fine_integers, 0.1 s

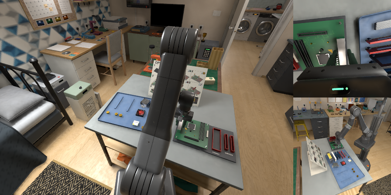R 445 -237 52, -1 0 -100, 41 91 0, 34. Base. Camera -83 -4 744, 76 -2 -65, -3 -100 0
44534,-23696,5163,-6543,-30664,5,3362,0,0,0

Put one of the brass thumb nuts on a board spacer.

44655,-23111,7790,-6341,-30712,1,3362,17,18,-1
